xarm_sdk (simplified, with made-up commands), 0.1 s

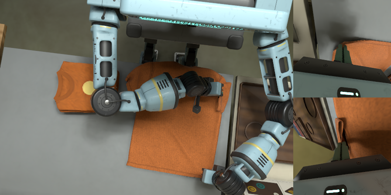R 293 198 842, -1 66 -76, 2 -76 -66, 2. L 616 185 838, 0 -15 -99, -10 -98 15, 2. Base. Camera 476 -81 2002, -11 -1 -99, -12 99 0
right.set_servo_cartesian([293.3, 198.4, 841.5, -139.1, -0.5, 1.4])
right.set_gripper_position(18)
left.set_servo_cartesian([616.4, 184.5, 838.2, 171.6, -0.7, -5.7])
left.set_gripper_position(19)
base.move(0.0, 0.0, 0.0)

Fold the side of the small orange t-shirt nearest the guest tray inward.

right.set_servo_cartesian([294.0, 192.7, 854.8, -141.1, -0.7, 1.4])
right.set_gripper_position(0)
left.set_servo_cartesian([616.5, 184.6, 838.2, 171.6, -0.6, -5.6])
left.set_gripper_position(0)
base.move(0.1, 0.0, 0.0)
